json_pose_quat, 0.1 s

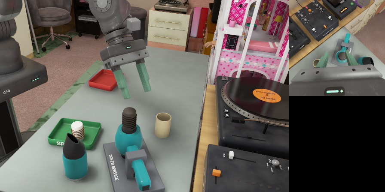R 779 -44 1025, 55 -16 -82, -28 -96 0, 54. Camera 1101 -506 1356, -46 72 -52, 82 57 5
{"arm": {"position": [0.779, -0.044, 1.025], "rotation": [0.041, 0.945, -0.137, 0.295], "gripper": 0.054}}

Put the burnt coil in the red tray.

{"arm": {"position": [0.776, -0.063, 1.013], "rotation": [0.046, 0.944, -0.150, 0.291]}}
